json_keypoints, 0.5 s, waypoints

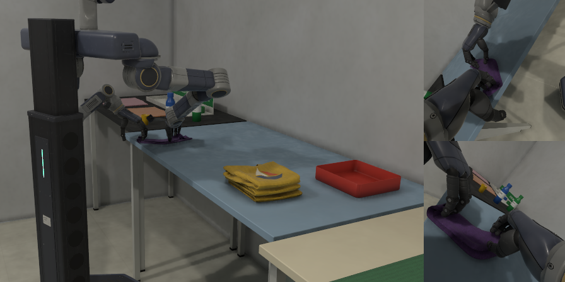R 524 95 24, 29 31 -91, 63 65 43, 21, tips 15 29 124, 21 64 125, 4 65 125, -13 65 122, -28 67 109. L 409 210 18, 4 -5 -100, -62 78 -7, 70, tips 15 -4 124, 21 -89 126, 4 -90 126, -12 -90 122, -28 -90 109. Base. Camera -1016 -1417 564, 75 61 -25, 64 -77 2
{"right": {"points": [488.5, 58.1, 132.5, 510.7, 81.8, 15.2, 536.4, 108.6, 32.6], "thumb": [14.9, 28.6, 123.7], "index": [21.0, 64.5, 125.2], "middle": [4.1, 64.8, 125.5], "ring": [-12.8, 64.9, 121.9], "little": [-27.6, 66.8, 109.3]}, "left": {"points": [403.7, 216.3, 138.0, 380.9, 245.4, 15.2, 436.4, 174.7, 21.2], "thumb": [15.0, -4.2, 124.4], "index": [21.0, -89.1, 125.6], "middle": [4.1, -89.5, 125.6], "ring": [-12.5, -89.9, 121.5], "little": [-27.6, -90.3, 108.8]}, "base": [0.0, 0.0, 0.000]}

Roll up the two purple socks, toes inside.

{"right": {"points": [488.1, 57.5, 130.1, 508.0, 78.8, 11.3, 538.0, 110.1, 31.5], "thumb": [14.5, 21.6, 125.2], "index": [21.2, 64.7, 125.7], "middle": [4.1, 64.9, 125.5], "ring": [-12.7, 65.0, 121.1], "little": [-27.8, 66.4, 109.5]}, "left": {"points": [400.4, 220.0, 142.2, 376.8, 248.4, 19.5, 433.9, 179.1, 25.5], "thumb": [15.0, -4.3, 124.4], "index": [20.9, -88.7, 125.6], "ring": [-12.4, -90.1, 121.5], "little": [-27.7, -91.3, 108.8]}, "base": [0.2, 0.1, 0.000]}
